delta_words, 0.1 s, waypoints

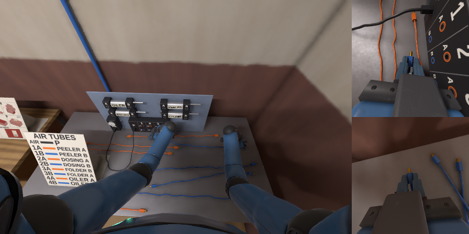R 446 824 405, 64 77 -5, -8 1 -100, 16. L -170 825 480, -62 77 16, 25 0 97, 16. Base. Camera 1637, 0 78 62, 100 0 0

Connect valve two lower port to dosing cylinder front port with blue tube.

R left 25 up 79 near 3 tipaway 2 ccw 14 tipleft 1 close 16 L right 5 up 80 near 8 cw 12 close 16 B500500500
